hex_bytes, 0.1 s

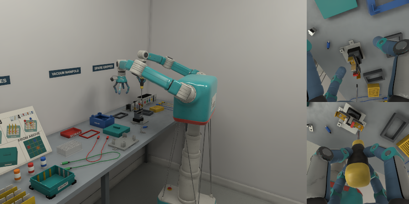R -79 355 1872, -1 100 -2, 71 2 70, 26, tips 0 -20 122, 20 0 122, 0 20 122, -19 0 122. L -229 420 1738, 0 100 -1, -100 0 4, 64, tips 0 39 123, 96 0 109, 0 -39 123, -96 0 109. Base. Camera 1549, 1 27 96, 100 -4 0

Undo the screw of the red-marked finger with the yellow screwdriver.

80B7F880D802805900E8E8008008008008008008008008008008008008008008008008008007DA800800800800800800800800800800800800800800800
